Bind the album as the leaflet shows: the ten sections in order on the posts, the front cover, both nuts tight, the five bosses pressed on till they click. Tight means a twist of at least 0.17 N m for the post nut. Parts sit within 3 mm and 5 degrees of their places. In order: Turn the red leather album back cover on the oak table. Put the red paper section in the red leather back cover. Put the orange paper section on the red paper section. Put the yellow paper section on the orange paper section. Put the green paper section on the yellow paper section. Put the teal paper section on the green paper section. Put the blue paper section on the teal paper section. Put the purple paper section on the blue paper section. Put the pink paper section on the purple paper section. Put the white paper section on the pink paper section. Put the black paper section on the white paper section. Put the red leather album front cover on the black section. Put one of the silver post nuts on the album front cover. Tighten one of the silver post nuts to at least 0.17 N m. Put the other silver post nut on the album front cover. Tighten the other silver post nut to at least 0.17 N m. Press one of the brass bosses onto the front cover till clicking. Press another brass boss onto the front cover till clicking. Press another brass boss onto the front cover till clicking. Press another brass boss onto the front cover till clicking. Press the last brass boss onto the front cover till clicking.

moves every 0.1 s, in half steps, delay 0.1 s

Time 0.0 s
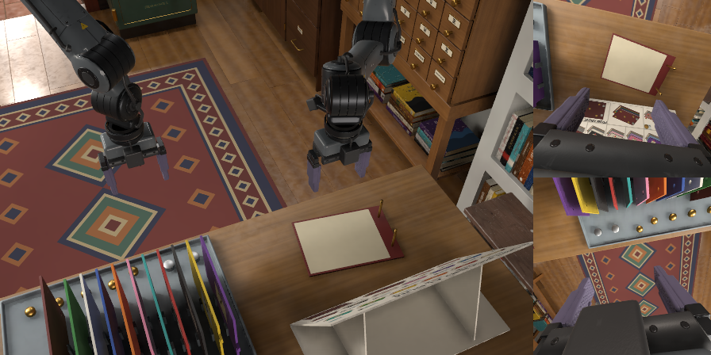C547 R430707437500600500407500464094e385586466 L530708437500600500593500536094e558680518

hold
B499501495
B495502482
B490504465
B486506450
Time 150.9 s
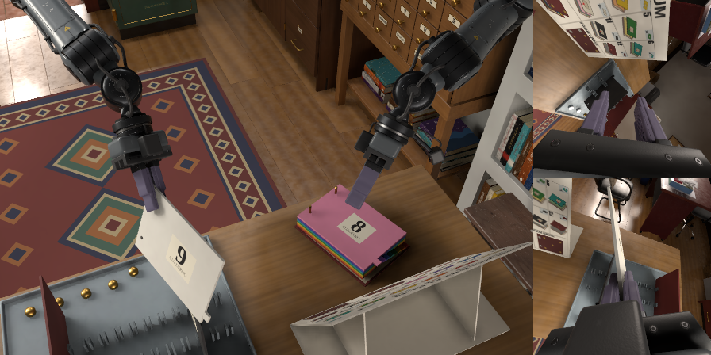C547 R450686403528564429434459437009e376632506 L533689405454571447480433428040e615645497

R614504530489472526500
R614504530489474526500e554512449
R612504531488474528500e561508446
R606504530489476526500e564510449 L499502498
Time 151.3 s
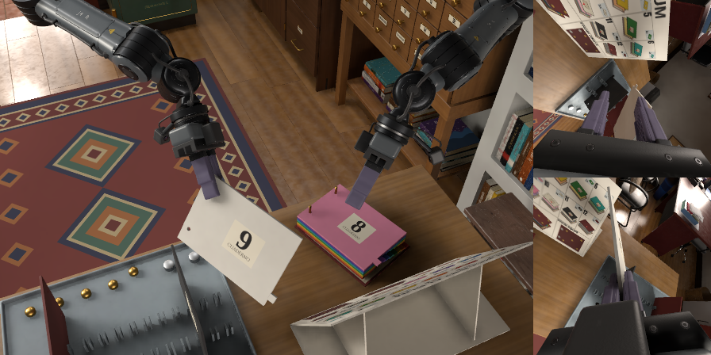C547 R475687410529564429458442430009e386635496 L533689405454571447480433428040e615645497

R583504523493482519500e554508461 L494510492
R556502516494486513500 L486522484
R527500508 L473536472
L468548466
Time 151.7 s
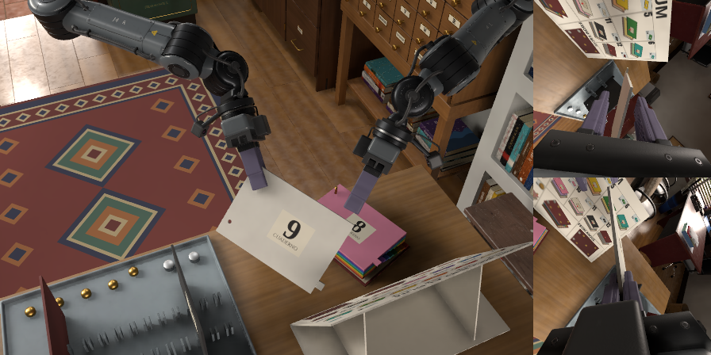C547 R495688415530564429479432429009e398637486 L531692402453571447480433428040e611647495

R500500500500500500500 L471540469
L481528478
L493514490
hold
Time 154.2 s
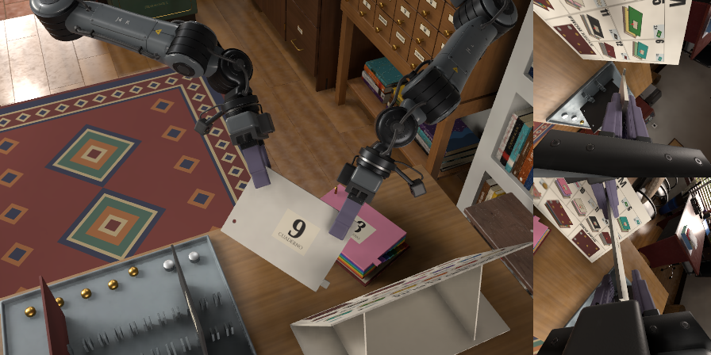C547 R494687416529564429479432430030e398637487 L525700396454571447480434428009e604649492

R480460550
R482466555502500499500 L507504506496500501500
R491486554502502499500 L517516515491502504500
R500504552502502499500e495500505 L531534530483504508500
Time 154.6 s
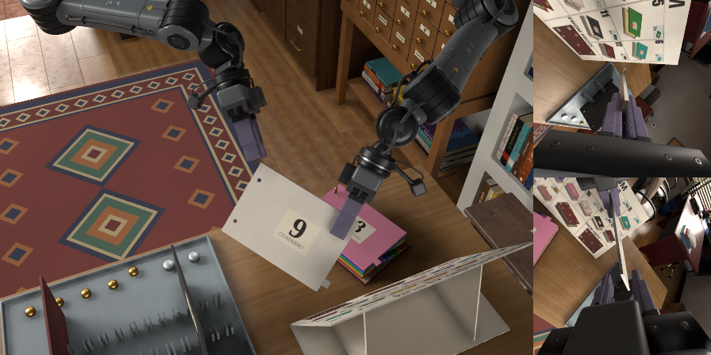C547 R491680429529565430478433429030e393635490 L527702398453569445480431430009e607651495

R502514551504502499500 L548546543474506511500
R504524547507506496500 L556556553469508514500
R511536543513512491500 L559560556467508514500
R514550537521518485500 L561558557465508513500
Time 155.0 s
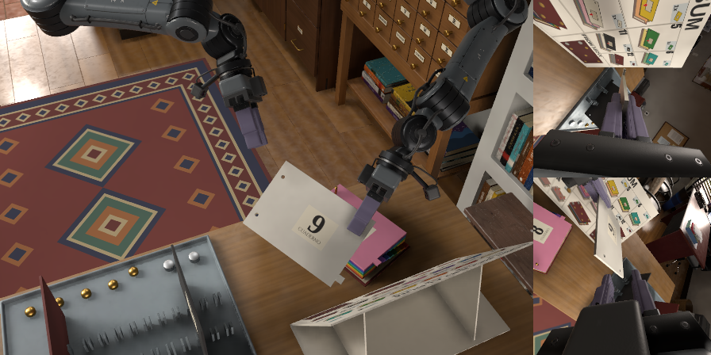C547 R492685439529568432473438426030e394638490 L538713408444552435484416448009e620658513

R520562533528524481500 L561558557465508515500
R522572531533526478500e532536498 L562558555465508515500
R525574530533528478500 L560558552467506514500
R522572531533528478500 L553558548470506512500
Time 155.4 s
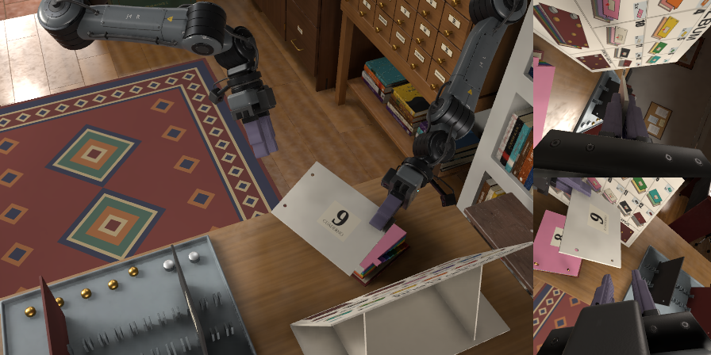C547 R496698445528576442452459422030e398645490 L550725419437530429489405469009e624662525

R524570532533526478500 L544556543474506511500
R522560527528522481500 L536554535479504509500
R515544519521518485500 L532550528481504507500
R509526511513510491500 L528550525483504508500
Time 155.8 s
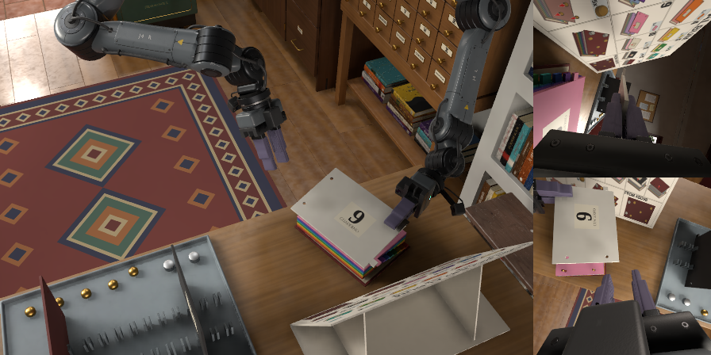C547 R501712452530584455434485427030e403654493 L560737428432512428495401488009e620670532

L528552527483502508500
R499500502 L523544523486502506500
R498500501500500500500 L516532517491502504500
R500500500 L510518509495502503500
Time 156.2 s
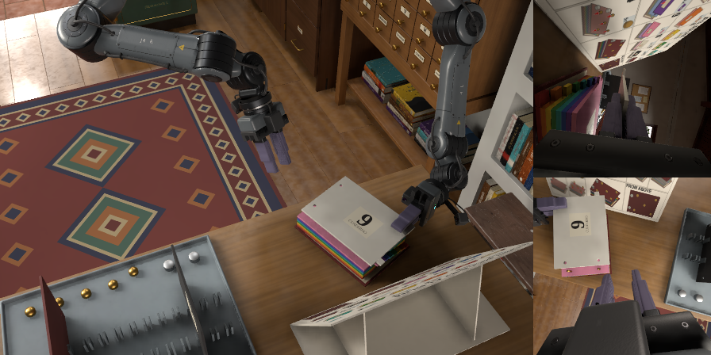C547 R502714453531585457431489428030e404656494 L565747434430501429500400499009e608678532

hold
hold
hold
L500500500
R497500497500500500489
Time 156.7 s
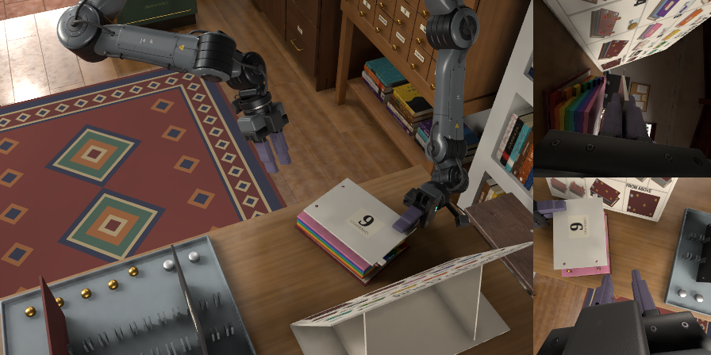C547 R502714453531585457431489428030e404656494 L566748434429499429501400501009e604680530

R483500487499504498500 L492502506
R461502475495508495500 L486504513
R432504460493514490500e436480536 L483506516
R411504446491518487500e422472547 L486504513
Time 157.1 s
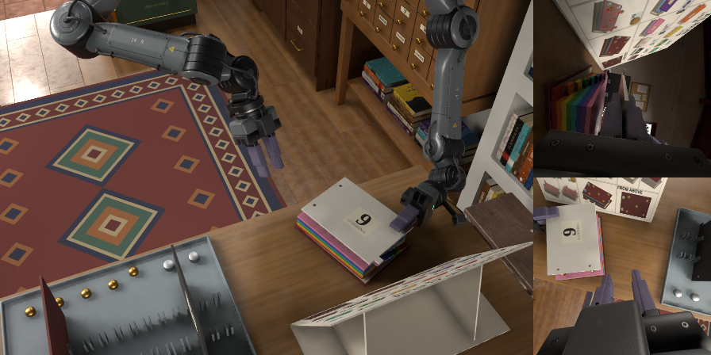C547 R496715449532583454428490431027e400655496 L565749436429499429501400501009e604680531

R401502437489520487500e425472554 L492502506
R400504435487522486500e435474553 L497502503
R403508438489520487500 L499504502
R409514441489518487500 L499506502
